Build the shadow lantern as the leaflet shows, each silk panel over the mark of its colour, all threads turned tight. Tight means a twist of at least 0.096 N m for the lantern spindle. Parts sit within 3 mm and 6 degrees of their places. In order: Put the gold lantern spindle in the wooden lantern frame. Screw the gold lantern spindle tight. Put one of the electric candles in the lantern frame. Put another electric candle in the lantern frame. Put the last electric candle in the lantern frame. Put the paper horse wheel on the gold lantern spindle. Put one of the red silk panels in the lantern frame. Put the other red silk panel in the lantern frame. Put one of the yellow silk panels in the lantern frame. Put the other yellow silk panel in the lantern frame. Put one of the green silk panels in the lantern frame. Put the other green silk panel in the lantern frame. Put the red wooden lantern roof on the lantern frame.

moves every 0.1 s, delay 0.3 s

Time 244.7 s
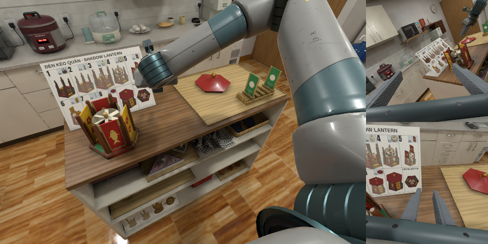C544 R478591400485562577598500519030e569518361 L347572268524507597592531475128e379630171 E472545

R571501523500496500500
R571500524500495500500e583538464
R571501523500495500500
R571501523500495500500
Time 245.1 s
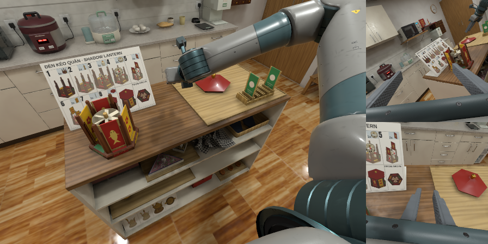C544 R499592408481562576597500525030e597526355 L347572268524507597592531475128e379630171 E472545

R571501523501495500500
R570500523501495500500
R570500524501496500500
R570500523501496500500
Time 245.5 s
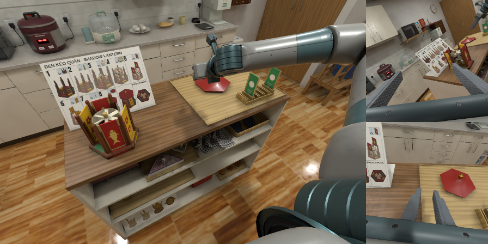C544 R521593415477562575595500530030e620537342 L347571268524507597592531475128e378630171 E472545

R570500523500496500500
R571500523500495500500
R571500523501495500500
R571500523501495500500
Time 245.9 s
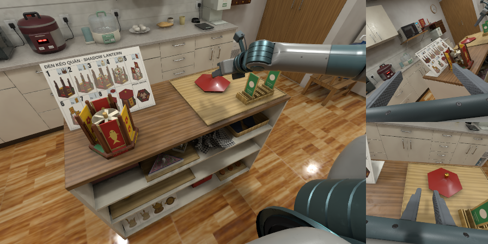C544 R542593423473562574594500535030e635547328 L347571269524507597592531475128e378630171 E472545

R570501523501495500500
R569501523501495500500
R565503521501496500500
R559505519501496500500e505509490 Le500499500
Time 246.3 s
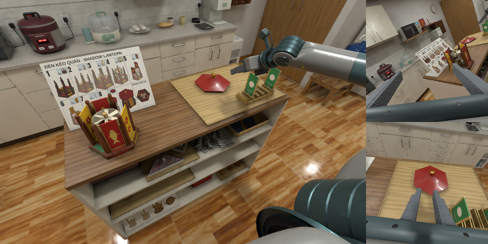C544 R564594430469562572592500540030e642553317 L347571269524507597592531475128e378630171 E472545

R546509514
R532509510501497500500
R518508505
hold
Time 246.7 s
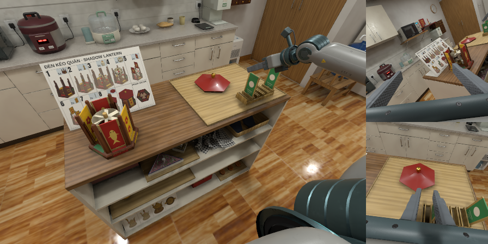C544 R584595437465562570589500545030e644556313 L347571269524507597592531475128e378630171 E472545

hold
hold
hold
hold
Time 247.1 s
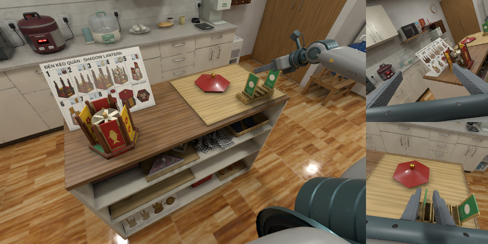C544 R590598439463561570588500547030e644557312 L347572269523507597592531475128e378630171 E472545

hold
R499499499
R498499498
hold
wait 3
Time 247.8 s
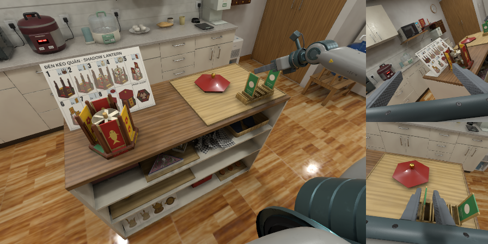C544 R590598439463561570589500547030e644557313 L347572269523507597592531475128e378630171 E472545

R498504502500500500490
R496510506
R492519511
R491525515
R491526515
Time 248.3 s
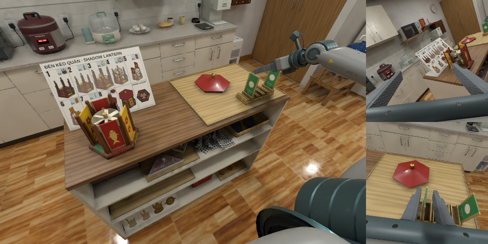C544 R589599440463561570589500547020e644557313 L347572269523507597592531476128e378630171 E472545

R493522512
R496514507
R498507503
hold
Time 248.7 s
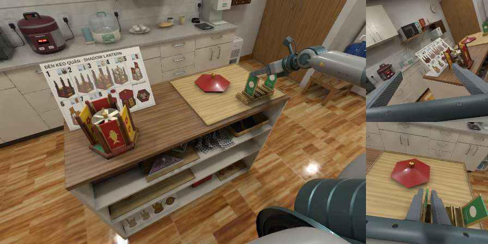C544 R587606444463562570588500547020e641554319 L347572269523507597592531476128e378630171 E472545

hold
hold
R500498499500500500480
hold
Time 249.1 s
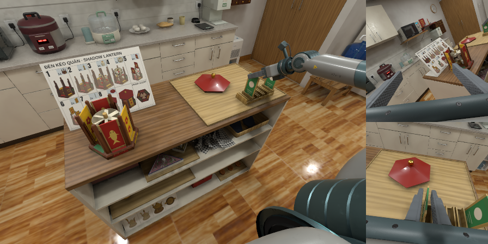C544 R586609446463562570588500547020e640553320 L347572269523507597592531475128e378630171 E472545

hold
hold
hold
hold
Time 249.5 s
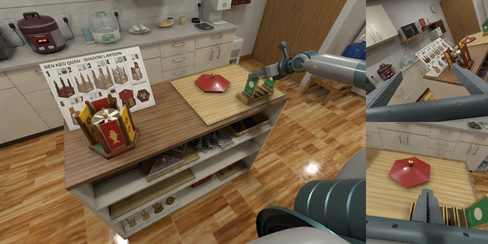C544 R586609446463562570588500547003e640553320 L347572269523507597592531475128e378630171 E472545

R500491499
R500482499
R499468498
R497458497
R485452491500498500500
R470452484500496500500
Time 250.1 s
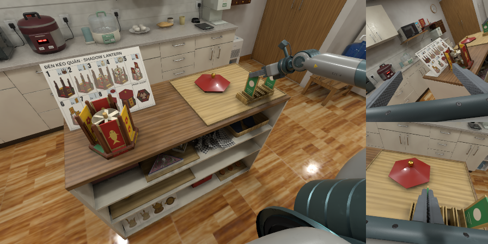C544 R586606446463562570588500547003e640553320 L347572269523507597592531475128e378630171 E472545

R453459476500495500500
R442467470500494500500
R435474466500494500500
R432478464500494500500
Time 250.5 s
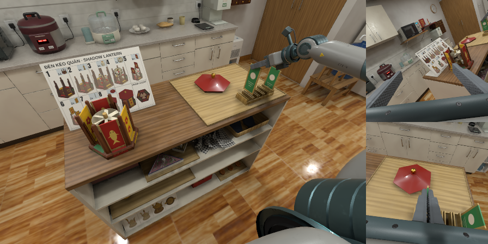C544 R581593443462562569587500548003e641552319 L347572269523507597592531476128e378630171 E472545

R431481464500494500500
R431482464500494500500
R430483464499493500500
R430483463499493500500
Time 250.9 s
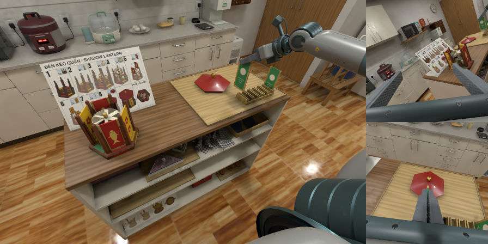C544 R561584433458562567585500553003e640550321 L347572269523507597592531476128e378630171 E472545

R430483463499493500500e481479523
R431483463500494501500
R431482463500494501500
R431482463500494501500
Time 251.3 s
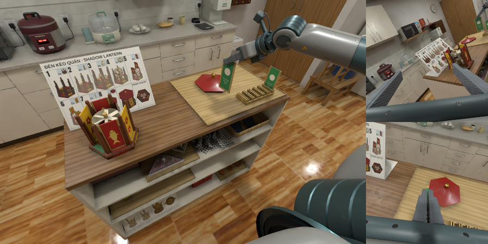C544 R539579423454562563581500559003e635546327 L347572269523507597592531476128e378630171 E472545

R431482464500494500500e467472530
R431483464500494500500e463471531
R431483464500493500500e460468530
R432483463500493500500e455469530
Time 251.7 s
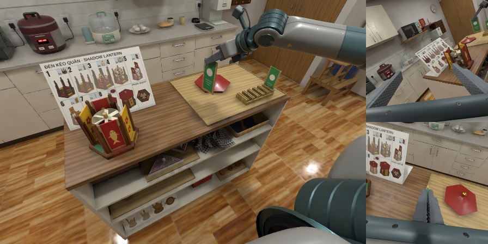C544 R518574411450562561577500564003e627538335 L347572269523507597592531476128e378630171 E472545

R432483463500494500500e452468529
R432483463500494500500e448469528
R431482464500494500500e444469527
R431482463500494501500e441470524
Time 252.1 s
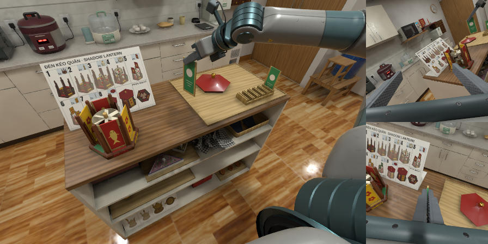C544 R496569400446562557573500569003e614528345 L347572269523507597592531476128e378630171 E472545

R431483463500494501500e439471522
R432483463500494501500e437471518
R432483464500493500500e435472515
R432482464500493500500e433474512
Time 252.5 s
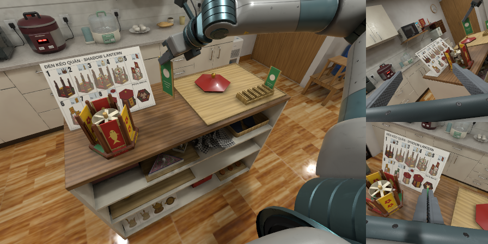C544 R475564389443562554568500573003e596518352 L347572268523507597592531476128e378630171 E472545

R432482464500494500500e432475509
R433483463500494501500e432477505
R433483463500494501500e432479502
R433484463500494501500e432482499
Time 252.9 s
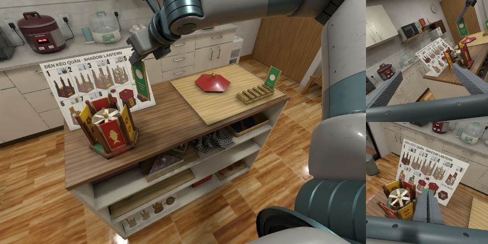C544 R453559378440562550563500577003e575509357 L347572268523507597592531476128e379630171 E472545

R432488463500493501500e431486497
R433495464500493501500e432492496
R441510468500493501500e440502499
R453523474500493501500
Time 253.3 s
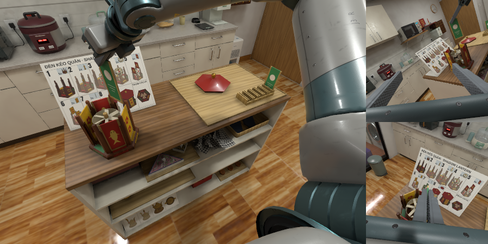C544 R432554367437562546558500581003e554503357 L347572268523507597592531476128e379630171 E472545

R470529483500494501500
R484528490
R495518495
hold
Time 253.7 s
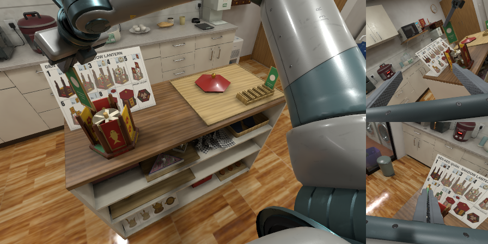C544 R414557358433562541552500585003e538504357 L348572269523507597592531476128e379630171 E472545

R501503498500499500500
hold
hold
hold
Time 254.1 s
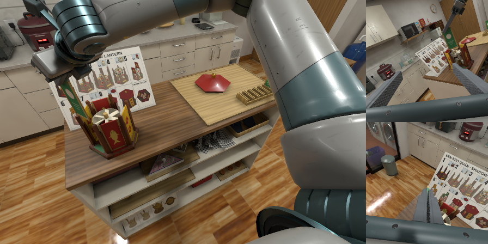C544 R411563356432562539550500587003e536508358 L348572268523507597592531476128e379630171 E472545

hold
hold
R503499499
R504499500
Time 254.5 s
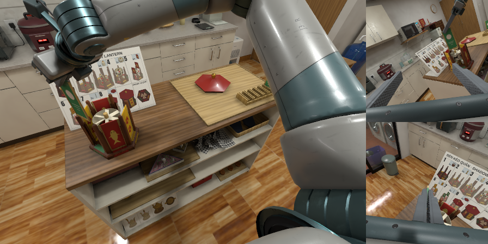C544 R410564356432562539550500587003e536508358 L348572268524507597592531476128e379630171 E472545

hold
R503499500
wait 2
R501503499501500500500
R501508499
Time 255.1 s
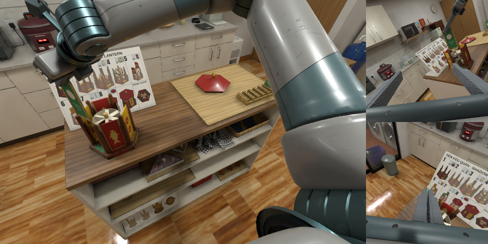C544 R411564356432562539550500587003e536508358 L348572268523507597592531476128e379630171 E472545

R502512499e496507502
R502515499e496509503
R502519499e495512504
R502524499e495516506
R502528499e494519507
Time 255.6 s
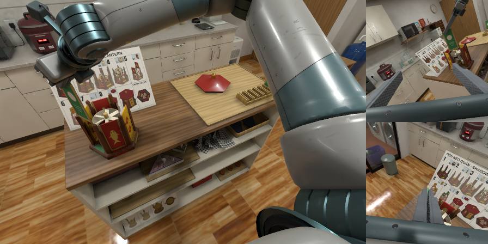C544 R411566356432562539550500587003e536510359 L348572268523507597592531476128e379630171 E472545

R502530499e494521507
R502532499e493523507
R502535499e493525507
R501541499e491530508
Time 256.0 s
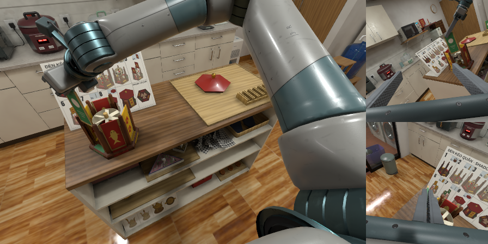C544 R411574356432562539550500587003e534515361 L348572268523507597592531476128e379630171 E472545

R501547499e491535509
R502550499e491539509
R502548500e493538508
R502540500e495532506
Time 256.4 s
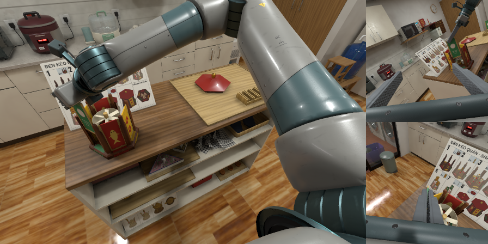C544 R411585356432562539550500587003e532523363 L348572268523507597592531476128e379630171 E472545

R502531499e495526504
R502522499e495519502
R502517499e495515501
hold
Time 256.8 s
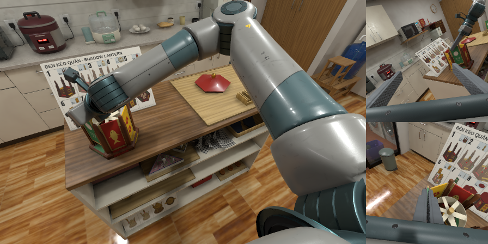C544 R411600356432562539549500587003e530534365 L348572268523507597592531476128e379630171 E472545

hold
hold
hold
hold
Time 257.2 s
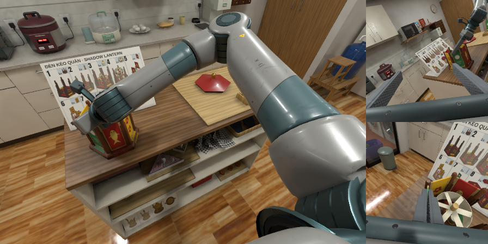C544 R411605356432562539550500587003e530538366 L348572268523507597592531476128e379630171 E472545

R501499500500500500517
hold
hold
hold
R502495499
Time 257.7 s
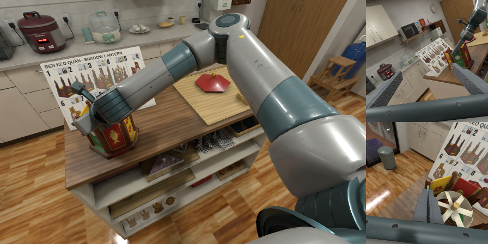C544 R411606356432562539550500587020e530538366 L348572268523507597592531476128e379630171 E472545

R502488499
R504475500
R507461502500501500500e508471496
R519458508500502500500e521467497
R538465517500504500500e540472500
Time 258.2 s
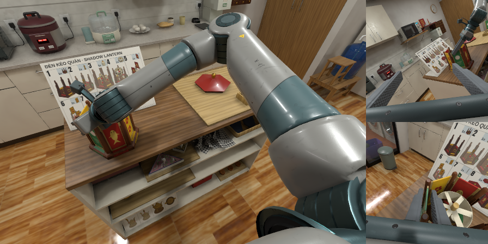C544 R411604356432562539550500587020e530536365 L348572268524507597592531476128e379630171 E472545

R556477525500505500510e556483502
R567488531500505500500e569493503
R571494533500505500500e574499501
R572498533500506500500e575503498
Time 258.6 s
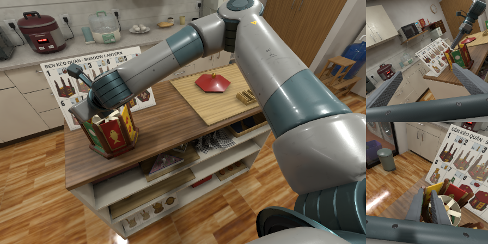C544 R418593359433562541552499586020e540527365 L348572268524507597592531476128e379630171 E472545

R572499532500506500500e576505494
R572500532500506500500e574505489
R572501533500505500500e576508485
R572501533500505500500e575510481
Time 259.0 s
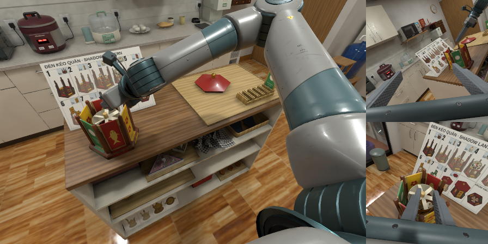C544 R439591369435561545557500582030e563527365 L347572268524507597592531475128e379630171 E472545

R572501533500505500500e574511477
R573501532500506500500e570512473
R573501533500506500500e569512469
R572500533500506500500e566513466
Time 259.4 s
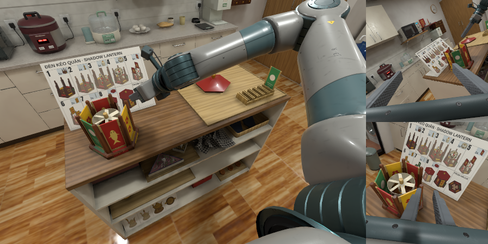C544 R461591380438561548561500579030e588530360 L347572268524507597592531475128e379630171 E472545

R572500533500505500500e563514463
R572500533500505500500e557516462
R572501532500505500500e553518461
R572501532500506500500e549520461
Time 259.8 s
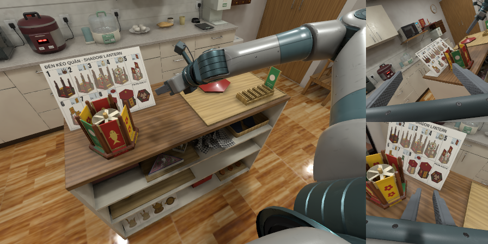C544 R483591390441561552566500575030e609534350 L347572268524507597592531475128e378630171 E472545

R572500533500506500500e545522461
R572501532500506500500e539521462
R572500533500506500500
R572500533500505500500
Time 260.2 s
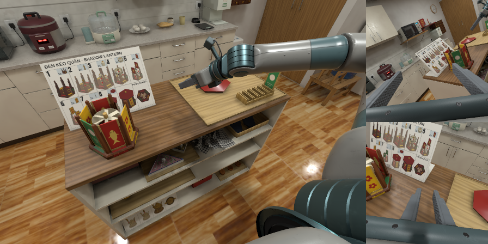C544 R505592401443561555570500572030e626540337 L347572268524507597592531475128e378630171 E472545

R572500533500505500500
R572501532500506499500
R572501532500506499500
R572501532500506499500
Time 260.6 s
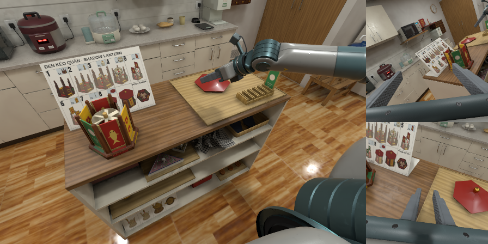C544 R527592412446561558574500568030e636547326 L347571269524507597592531475128e378630171 E472545

R572500532501506500500
R572500532501506500500
R572500532501506500500
R573500532500506500500
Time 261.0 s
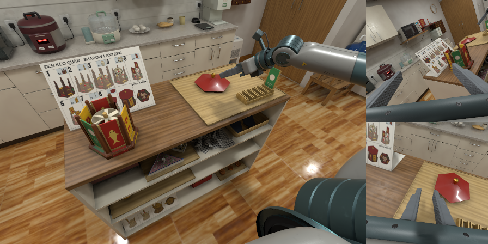C544 R549593422450562561577500563030e641553318 L347571269524507597592531475128e378630171 E472545

R572500533500505500500
R572499533500506499500
R572500532501506499500
R572500532501506499500
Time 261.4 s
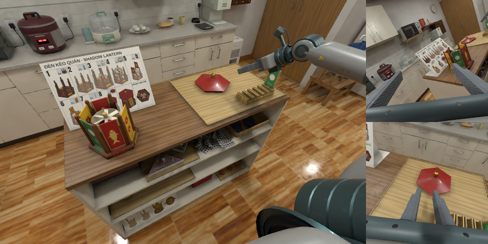C544 R572593433453562564581500559030e643555315 L347571269524507597592531475128e378630171 E472545

R572501532501506500500
R572500532500506500500
R570501531500506500500
R565504529500506499500
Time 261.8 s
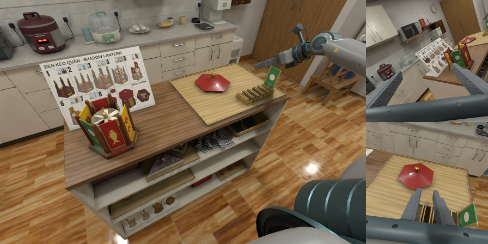C544 R594593443457562566584500554030e642554316 L347571269523507597592531475128e378630171 E472545

R554507524501505499500e483489523
R541510518501504499500e485492519
R526509511501503499500e490495513
R514505505e494498507
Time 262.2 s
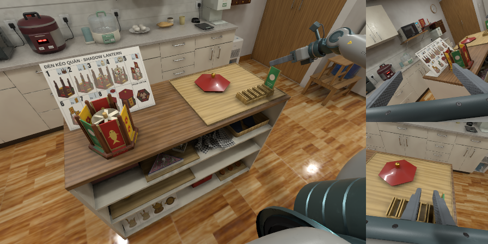C544 R615595453460562568587501550030e638551323 L347571269523507597592531476128e378630171 E472545

Re497498503
hold
hold
hold
